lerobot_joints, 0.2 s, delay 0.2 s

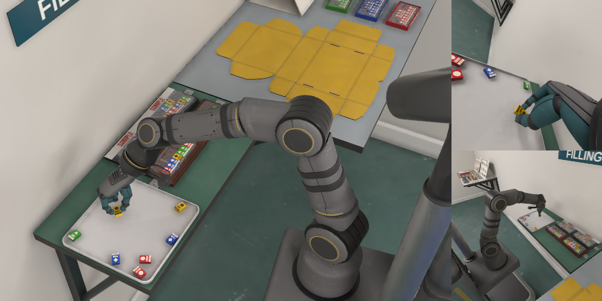R joints 18 15 16 102 34 39 -66, 528 54 842, 2 0 -100, 77 64 2, 4, tips 13 27 105, 13 51 106, 6 36 56. Torso joints 373. Base. Camera 72 717 1829, 21 -66 -72, -95 -31 1
{"j1.pos": 17.6, "j2.pos": 15.2, "j3.pos": 15.9, "j4.pos": 102.2, "j5.pos": 34.1, "j6.pos": 38.5, "j7.pos": -65.5, "grip.pos": 5, "thumb_x.pos": 12.6, "thumb_y.pos": 26.9, "thumb_z.pos": 104.6, "index_x.pos": 12.9, "index_y.pos": 51.1, "index_z.pos": 105.8, "middle_x.pos": 5.8, "middle_y.pos": 36.4, "middle_z.pos": 56.4, "t1.pos": 372.6, "forward.pos": 0.0, "left.pos": 0.0, "turn_left.pos": 0.0}

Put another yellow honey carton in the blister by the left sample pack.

{"j1.pos": 36.2, "j2.pos": 21.1, "j3.pos": 15.8, "j4.pos": 94.4, "j5.pos": 43.7, "j6.pos": 63.1, "j7.pos": -105.1, "grip.pos": 0, "thumb_x.pos": 12.6, "thumb_y.pos": 34.5, "thumb_z.pos": 102.8, "index_x.pos": 13.9, "index_y.pos": 43.5, "index_z.pos": 103.7, "middle_x.pos": 5.7, "middle_y.pos": 36.4, "middle_z.pos": 56.2, "t1.pos": 372.6, "forward.pos": 0.0, "left.pos": -0.1, "turn_left.pos": 0.0}
